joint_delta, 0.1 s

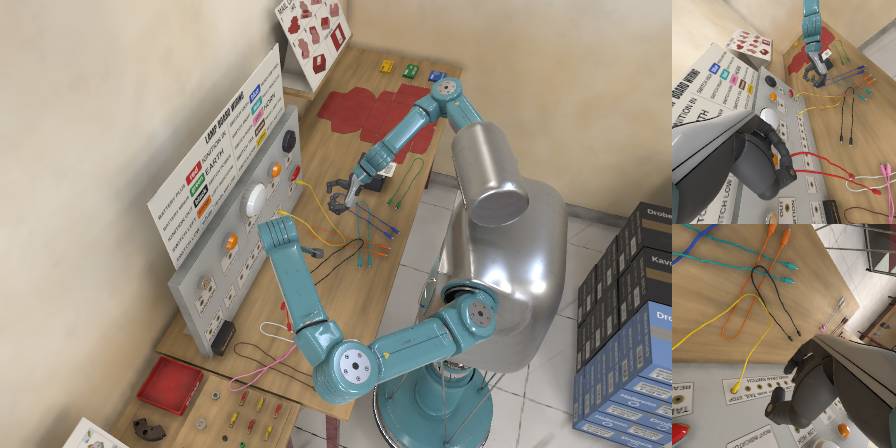R joints 104 60 -117 123 52 -31 -71, 512 -194 207, 92 7 -38, -32 70 -64, 13, tips 18 27 106, 17 67 107, 6 43 74. L joints 120 52 -91 98 111 -67 -21, 496 189 413, 16 7 -98, -40 92 0, 0, tips 18 -39 107, 20 -52 108, 7 -44 66. Torso joints 357. Base. Camera 151 785 1329, 20 -61 -77, -95 -32 0

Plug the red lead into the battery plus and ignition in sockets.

R500500500500500500500501t500500500i500500500m500500500 Lt500496498i500503498m500500499 B500500500
